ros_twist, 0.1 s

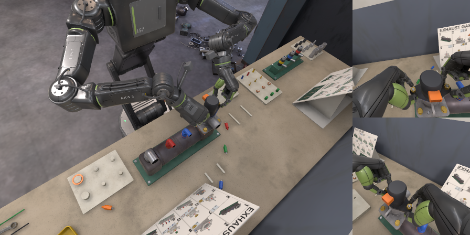R 521 -44 210, -14 41 -90, 96 29 -2, 10, tips 15 29 125, 15 66 125, 7 42 72, -10 41 65, -22 40 59. L 519 59 211, 13 -42 -90, -96 -29 0, 10, tips 15 -30 124, 15 -65 126, 7 -44 65, -10 -41 59, -22 -41 53. Base. Camera 769 -378 821, -40 35 -85, 58 81 6

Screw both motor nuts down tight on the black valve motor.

right_twist: {linear: {x: 0.013, y: -0.003, z: 0.012}, angular: {x: 0.09, y: 0.02, z: 0.42}}
right_gripper: {position: 0.005}
right_thumb: {thumb_x: 0.000, thumb_y: 0.010, thumb_z: 0.000}
right_index: {index_x: -0.011, index_y: 0.034, index_z: 0.000}
right_middle: {middle_x: 0.000, middle_y: 0.000, middle_z: 0.000}
right_ring: {ring_x: 0.000, ring_y: 0.000, ring_z: 0.000}
right_little: {little_x: 0.000, little_y: 0.000, little_z: 0.000}
left_twist: {linear: {x: -0.006, y: 0.002, z: -0.003}, angular: {x: 0.06, y: -0.02, z: 0.40}}
left_gripper: {position: 0.003}
left_thumb: {thumb_x: 0.000, thumb_y: -0.009, thumb_z: -0.010}
left_index: {index_x: 0.001, index_y: 0.013, index_z: -0.002}
left_middle: {middle_x: 0.000, middle_y: 0.000, middle_z: 0.000}
left_ring: {ring_x: 0.000, ring_y: 0.000, ring_z: 0.000}
left_little: {little_x: 0.000, little_y: 0.000, little_z: 0.000}
cmd_vel: {linear: {x: 0.000, y: 0.000}, angular: {z: 0.00}}
